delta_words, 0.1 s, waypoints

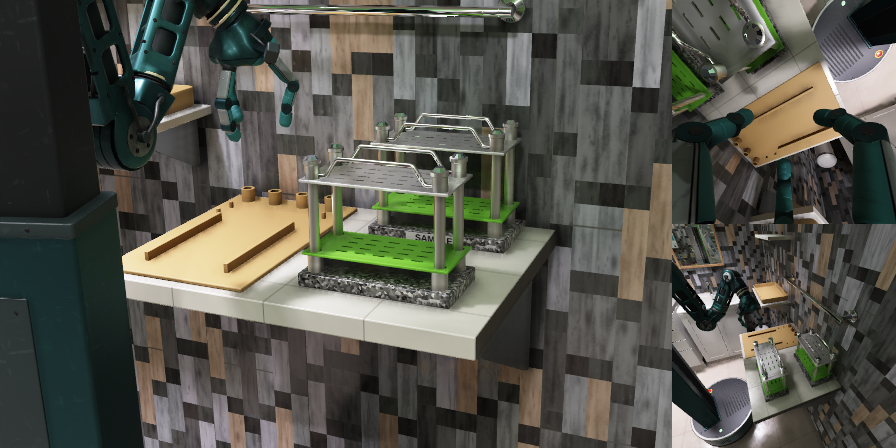R -136 286 1349, 5 99 11, -100 5 -4, 79, tips 0 -49 153, 41 24 153, -41 24 153. Base. Camera 525, -1 32 95, 100 3 0

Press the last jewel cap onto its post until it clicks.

R left 23 away 17 tipaway 2 open 20t500490500i509505500m491505500 B500500500
